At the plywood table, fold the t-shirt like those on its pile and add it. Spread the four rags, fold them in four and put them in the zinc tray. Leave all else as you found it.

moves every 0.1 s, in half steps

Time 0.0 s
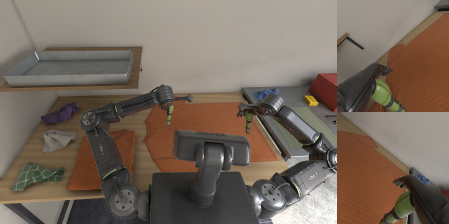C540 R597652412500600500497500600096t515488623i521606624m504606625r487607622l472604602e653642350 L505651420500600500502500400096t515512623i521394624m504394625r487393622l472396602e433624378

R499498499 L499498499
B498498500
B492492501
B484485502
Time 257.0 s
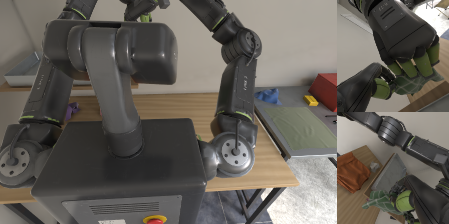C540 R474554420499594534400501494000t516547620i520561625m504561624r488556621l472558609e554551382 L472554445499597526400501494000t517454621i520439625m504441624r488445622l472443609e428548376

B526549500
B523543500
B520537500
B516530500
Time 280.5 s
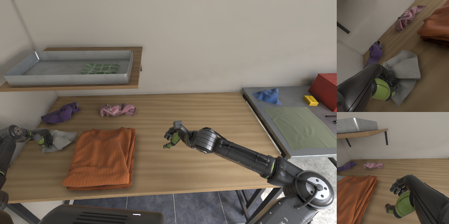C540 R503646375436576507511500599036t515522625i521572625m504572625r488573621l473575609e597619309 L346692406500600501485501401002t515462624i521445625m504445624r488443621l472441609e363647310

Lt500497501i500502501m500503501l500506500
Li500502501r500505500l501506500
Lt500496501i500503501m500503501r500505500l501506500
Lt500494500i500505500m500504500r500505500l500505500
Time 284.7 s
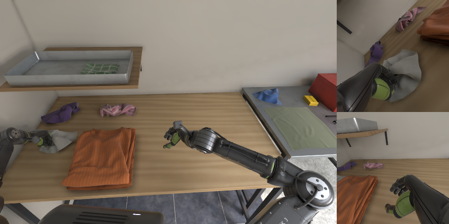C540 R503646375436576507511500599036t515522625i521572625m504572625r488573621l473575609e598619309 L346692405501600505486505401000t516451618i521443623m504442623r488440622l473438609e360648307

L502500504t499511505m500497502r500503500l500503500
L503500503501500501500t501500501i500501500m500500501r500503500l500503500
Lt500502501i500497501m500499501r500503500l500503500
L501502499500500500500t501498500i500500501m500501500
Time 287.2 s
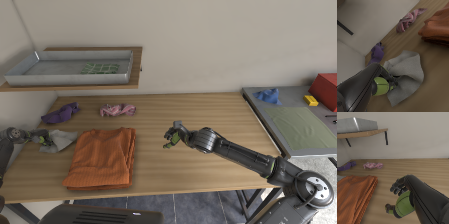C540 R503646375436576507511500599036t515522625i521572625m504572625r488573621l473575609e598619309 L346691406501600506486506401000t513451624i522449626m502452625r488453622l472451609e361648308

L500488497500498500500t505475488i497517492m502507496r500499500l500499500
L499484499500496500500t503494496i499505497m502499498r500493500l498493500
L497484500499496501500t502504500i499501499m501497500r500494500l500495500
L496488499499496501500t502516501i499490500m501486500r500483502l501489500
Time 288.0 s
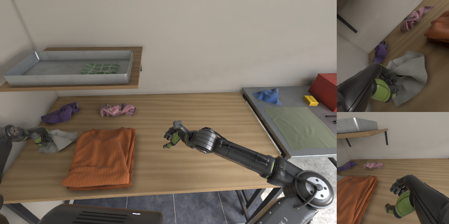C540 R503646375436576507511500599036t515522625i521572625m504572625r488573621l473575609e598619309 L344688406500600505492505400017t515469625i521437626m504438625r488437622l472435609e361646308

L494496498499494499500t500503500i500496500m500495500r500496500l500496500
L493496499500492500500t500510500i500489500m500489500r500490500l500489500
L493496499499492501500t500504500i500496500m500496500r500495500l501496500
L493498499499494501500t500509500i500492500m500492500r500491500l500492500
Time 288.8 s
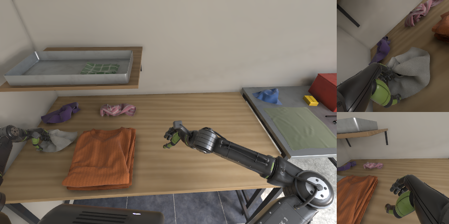C540 R503646375436576507511500599036t515522625i521572625m504572625r488573621l473575609e598619309 L341690406500600503499503400046t515483625i521423626m504423625r487422622l472420610e362647309

L501510499
L501506499
hold
hold
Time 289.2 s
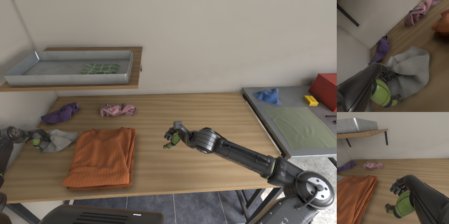C540 R503646375436576507511500599036t515522625i521572625m504572625r488573621l473575609e598619309 L341691406500600503499503400046t514484625i521423626m504423625r487422622l472420610e362647309

hold
Lt501497500i500501500r500505500l500504500
L500504500497500500500t501492499i500504499m500501500r500507500l500506500
Lt502485498i500507499m500503499
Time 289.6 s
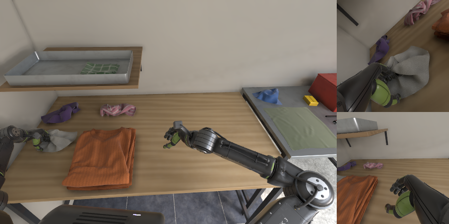C540 R503646375436576507511500599036t515522625i521572625m504572625r488573621l473575609e597619309 L341691406500600502499502400041t515480624i521425625m504424625r487427622l472425610e363647310

L500504503t502479496i500510498m500505499
Lt503474492i499514497m500508498r500502500l500502500
L500500500t502479493i499513497m500508499r500503500l500504500
Lt501489496m500507499r500505500l500505500
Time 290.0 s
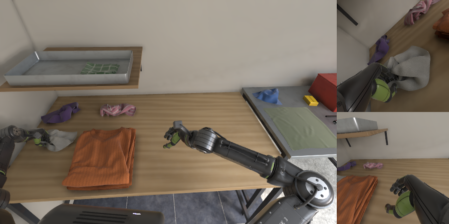C540 R503646375436576507511500599036t515522625i521572625m504572625r488573621l473575609e598619309 L341692407500600502499502400003t518453617i520439622m504433623r487431622l472429610e363647311

L501498499501500501500t500498501i500505500r500505500l501506500
L501498501t499502502i500503500m500502500r500505500l501505500
Lt499502502m500502501r500504500l500505500
L501500501501500499500t499502502i500502500r500504500
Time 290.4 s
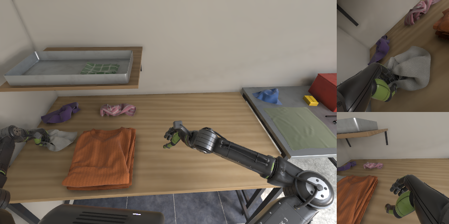C540 R503646375436576507511500599036t515522625i521572625m504572625r488573621l473575609e598619309 L341692408500600503499503400002t517455619i520440623m504436624r487437622l472435610e364647311

Lt500500501i500503500m500502501l500503500
Lt500498500i500504500m500502500r500503500
L501500501t500495498i500505499m500503499l500502500
L501500501501500501500t500494498i500506498m500504499r500502500l500502500
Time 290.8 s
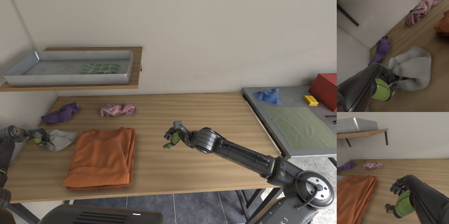C540 R503646375436576507511500599036t515522625i521572625m504572625r488573621l473575609e598619309 L341692408500600504499504400000t517456620i520441624m504439624r487440622l472438610e364647312

Lt501491496i500508497m500504499r500502500
L500500500503500500500t501487494i500510497m500504499l500502500
Lr500502500
Lt502484493i500512496m500504499
Lt502483492i499513495m500505498l500501500
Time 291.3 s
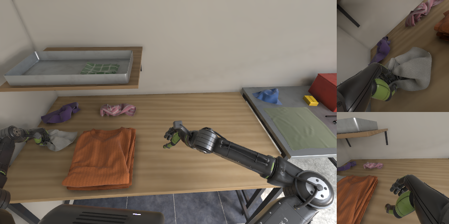C540 R503646375436576507511500599036t515522625i521572625m504572625r488573621l473575609e598619309 L341692408500600505499505400000t517454620i521442624m504441624r487443622l472440610e364647311

Lt502483492r500501500l500502500
Lt502483492i499514495m500505498r500502500
hold
Lt502483492
Lt502482491i500515494m501506498l500501500
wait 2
Lr500501500
L503496497
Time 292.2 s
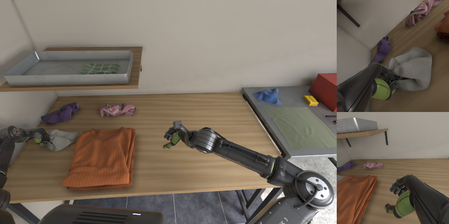C540 R503646375436576507511500599036t515522625i521572625m504572625r488573621l473575609e597619309 L341692409500600505499505400000t517453620i522441625m504442624r488445622l472443610e364647311

L504488496t502482491
L504474493501500501500
L505460488504500501500l500501500
L508454485506500500500i498516494m500507497
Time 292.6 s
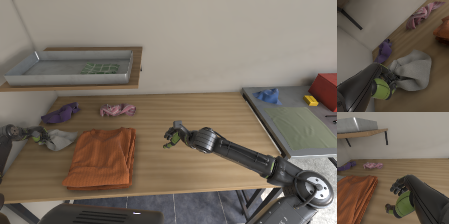C540 R503646375436576507511500599036t515522625i521572625m504572625r488573621l473575609e598619309 L341686407500600507499507400000t517453620i523441625m504442624r488446622l472444610e361646308

L509452484
L512448481504500498500
L516442476506500500500t502482491i497516494r500501500
L518436471506500500500e475478459
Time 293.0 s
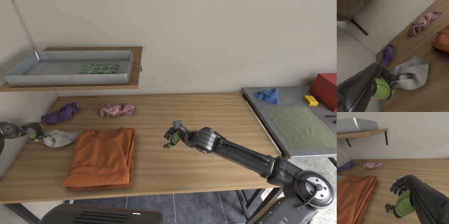C540 R503646375436576507511500599036t515522625i521572625m504572625r488573621l473575609e598619309 L344675403500599510499510401000t516453620i522441625m504443624r488446622l472444610e356644302

L523432465506500500500
L526430462507500498500m501507498l500501500
L526430462508500500500
L525430463508500500500i499517493
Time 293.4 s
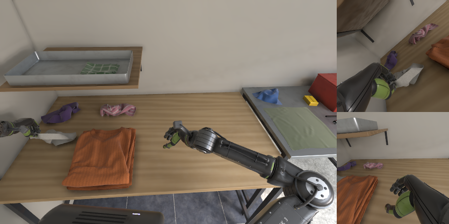C540 R503646375436576507511500599036t515522625i521572625m504572625r488573621l473575609e598618309 L349660395500599516500516401000t515453620i521442625m504443625r488447622l472445610e351640292

L526428464507502498500t503481490r500501500
L526426467507502498500m500507497
L524420470508500500500
L521418470510498501500
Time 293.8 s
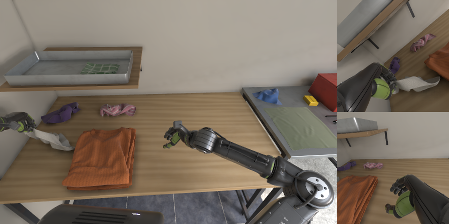C540 R503646375436576507511500599036t515522625i521572625m504572625r488573621l473575609e597618309 L354644389500597523500523403000t516453620i522442625m504443625r488448622l472445610e349637287

L518412471511498499500
L517412472511498499500
L515410474513496501500
L517408475513496501500e501474499
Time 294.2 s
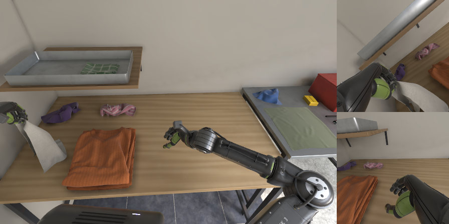C540 R503646375436576507511500599036t515522625i521572625m504572625r488573621l473575609e597618309 L357626383499595531502531405000t516453620i522442625m504443625r488448622l472445610e348633285

L517410478513496501500
L519408482513496501500
L519410485513496501500
L521410489514496499500
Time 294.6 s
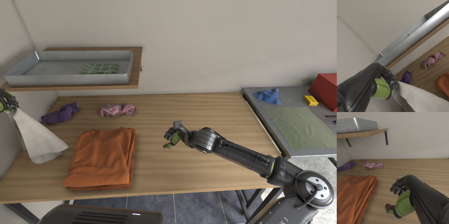C540 R503646375436576507511500599036t515522625i521572625m504572625r488573621l473575609e597618309 L360606380498591540505540409000t516453620i522442625m504443625r488448622l472445610e350628287

L522410493514494499500
L524410497514494502500i498517493
L524408497514496502500e520458523
L527410497514496502500
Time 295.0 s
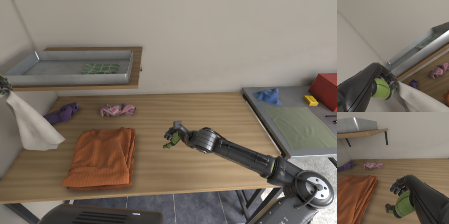C540 R503646375436576507511500599036t515522625i521572625m504572625r488573621l473575609e597618309 L365587380496587550508550414000t516453620i522442625m504443625r488448622l472445610e354620293

L532412497514494502500
L545424500514494502500
L563438505511492502500
L577458510509492502500
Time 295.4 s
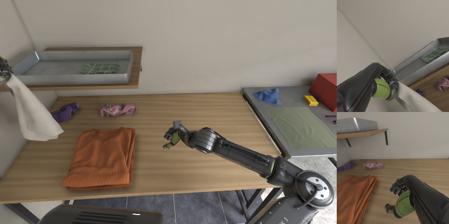C540 R503646375436576507511500599036t515522625i521572625m504572625r488573621l473575609e597618309 L376572381492582557512557419000t516453620i522442625m504443625r488448622l472445610e359612298

L589472515507494501500
L590484519507496501500e531476528
L590488519504496501500e534474528
L589488517503496500500e540476533
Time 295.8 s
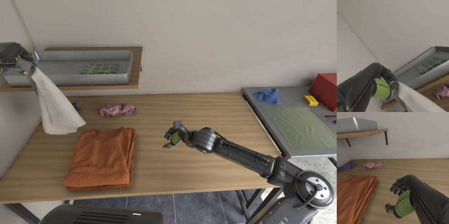C540 R503646375436576507511500599036t515522625i521572625m504572625r488573621l473575609e597619309 L395569385489580559514560422000t516453620i522442625m504443625r488448622l472445610e366606305

L590490519503496500500e545474534
L589492520
L590492519501498501500
L585494516501498501500
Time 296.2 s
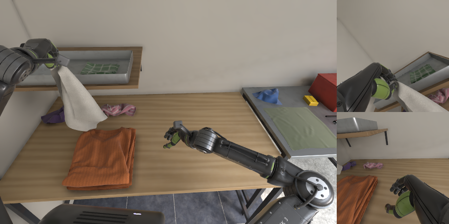C540 R503646375436576507511500599036t515522625i521572625m504572625r488573621l473575609e597618309 L414568390488579560515561422000t516453620i522442625m504443625r488448622l472445610e377601312

L577496515
L570498514
L566498513
L559498509e540484512
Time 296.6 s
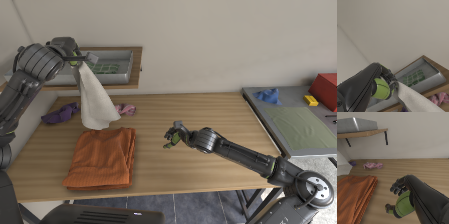C540 R503646375436576507511500599036t515522625i521572625m504572625r488573621l473575609e598618309 L429568393487579560516561423000t516453620i522442625m504443625r488448622l472445610e388597318

L546498506e530486508
L527496503
hold
hold
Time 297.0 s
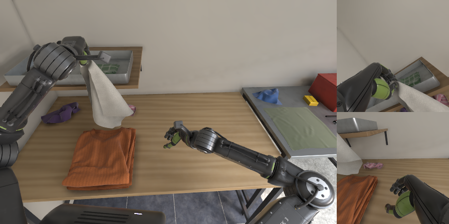C540 R503646375436576507511500599036t515522625i521572625m504572625r488573621l473575609e598618309 L435568394487579560516561423000t516453620i522442625m504443625r488448622l472445610e392595319

hold
L498498496
hold
hold
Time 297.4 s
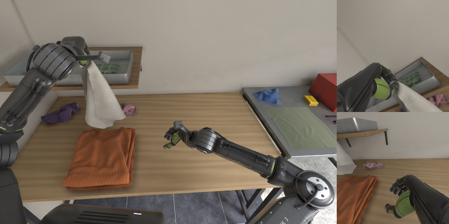C540 R503646375436576507511500599036t515522625i521572625m504572625r488573621l473575609e598618309 L435568394487579560515562423000t516453620i522442625m504443625r488448622l472445610e392595319

L496500496
hold
hold
hold
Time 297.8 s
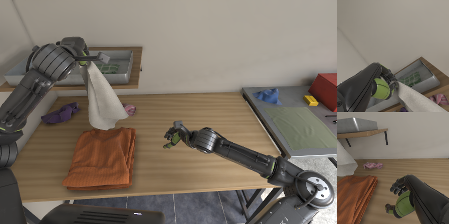C540 R503646375436576507511500599036t515522625i521572625m504572625r488573621l473575609e598618309 L434568394487579560515562423000t516453620i522442625m504443625r488448622l472445610e392595319

hold
hold
hold
hold
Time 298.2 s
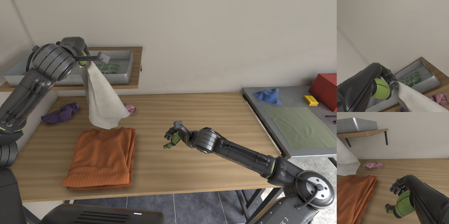C540 R503646375436576507511500599036t515522625i521572625m504572625r488573621l473575609e598618309 L434568394487579560515562423000t516453620i522442625m504443625r488448622l472445610e392595319

hold
hold
hold
B500497500
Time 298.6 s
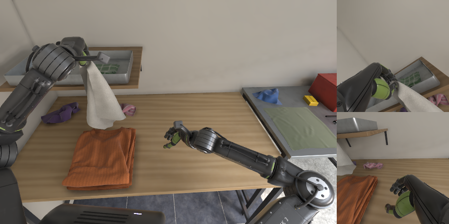C540 R503646375436576507511500599036t515522625i521572625m504572625r488573621l473575609e598618309 L434568394488579560516562423000t516453620i522442625m504443625r488448622l472445610e392595319

B501490500
B502480500
L508496500 B503470500
B504461501
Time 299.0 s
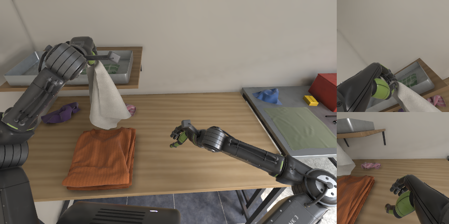C540 R512646377436577507511500599036t515522625i521572625m504572625r488573621l473575609e605618310 L443568396488579560516561423000t516453620i522442625m504443625r488448622l472445610e400595320

B504452501
B504446501
B505442500
B506440501
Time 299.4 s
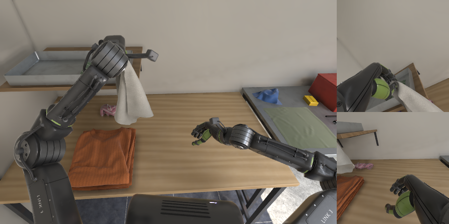C540 R536646380436576507511500599036t515522625i521572625m504572625r488573621l473575609e627618314 L467568399487579560516562423000t516453620i522442625m504443625r488448622l472445610e422595323

B506438501
B506437501
B506439500
B505443501
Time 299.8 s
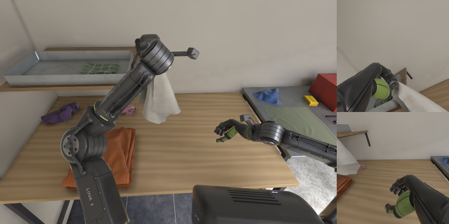C540 R563646385436576507511500599036t515522625i521572625m504572625r488573621l473575609e654618318 L494568403487579560516562423000t516453620i522442625m504443625r488448622l472445610e448595327

B505449501
B504455500
B503463500
B502473500
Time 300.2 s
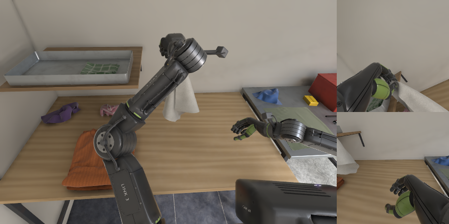C540 R581646388436576507511500599036t515522625i521572625m504572625r488573621l473575609e673618322 L512568406487579560516562423000t516453620i522442625m504443625r488448622l472445610e467596330

B502482500
hold
hold
hold
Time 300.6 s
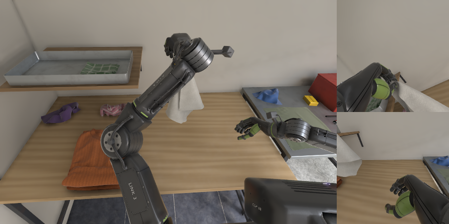C540 R583646388436576507511500599036t515522625i521572625m504572625r488573621l473575609e678618322 L514568407487579560516562423000t516453620i522442625m504443625r488448622l472445610e472596331

hold
hold
hold
hold
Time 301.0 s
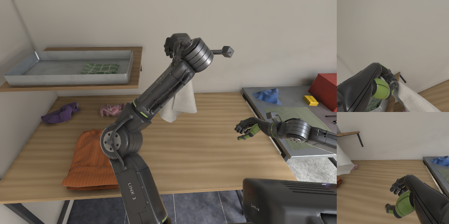C540 R583646388436576507511500599036t515522625i521572625m504572625r488573621l473575609e678618322 L514568407487579560516562423000t516453620i522442625m504443625r488448622l472445610e472595331

hold
hold
hold
hold
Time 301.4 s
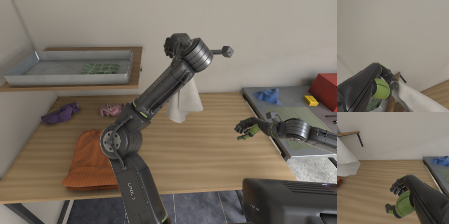C540 R583646388436576507511500599036t515522625i521572625m504572625r488573621l473575609e678618322 L514568406487579560516562423000t516453620i522442625m504443625r488448622l472445610e472595331

hold
R496498502503506503500 L503504505
R492500506503512505500 L506510514
R488502511505518510500 L513516525
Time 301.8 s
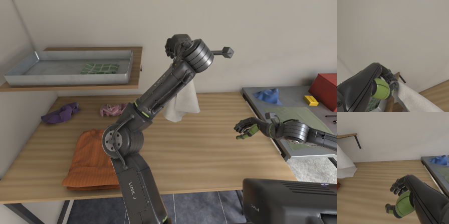C540 R582646390434574512517499599036t515522625i521572625m504572625r488573621l473575609e677619323 L515569409487579560516562423000t516453620i522442625m504443625r488448622l472445610e473596332

R485502514506524514500t500501500i500499500m500499500r500499500l500499500 L516520530
R484502515508526515500 L519522533
R484502515506526514500 L519522533
R484502515506526514500 L518524534
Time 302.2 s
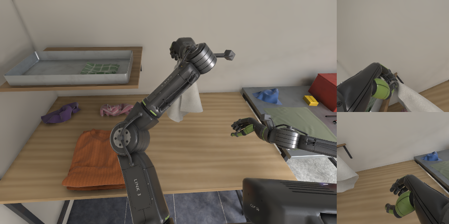C540 R579647394431566528535497594034t515522625i521571625m504571625r488572621l473574609e675620327 L520575417487579560516561423000t516452620i522442625m504443625r488448622l472445610e477598335

R481502515508526515500 L516522533
R481502515508526515500e471502533 L519522533
R483502517508528515500e465500536 L518522534
R484502515508528515500 L519522533
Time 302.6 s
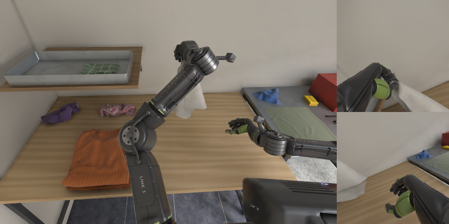C540 R576647399431556546554496584034t515522625i521571625m504571625r488572621l473574609e669620334 L524580425487579560516561423000t516452620i522442625m504443625r488448622l472445610e482601339

R482502514506526514500t500501500i500499500r500499500l500499500 L516522533
R481502515506526514500e458518541 L519522533
R483502517506526514500e458530541 L517522532
R485502514506522511500e464532535 L514518526
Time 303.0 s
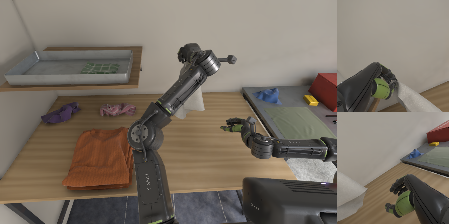C540 R572648403436547561569499573033t515523625i521570625m504571625r488571621l473573609e660624342 L528585432487579560516561423000t516452620i522442625m504443625r488448622l472445610e487603341

R488500508506516508500e476524524 L508512518
Re487514512 L503504505
hold
R499498499500500500500
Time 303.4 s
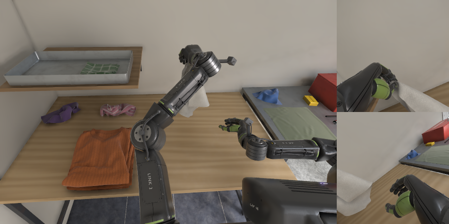C540 R571648404438544565572500569033t515523625i521570625m504571625r488571621l473573609e657628346 L529587434487579560516561423000t516452620i522442625m504443625r488448622l472445610e489604342

hold
hold
L499498499
hold
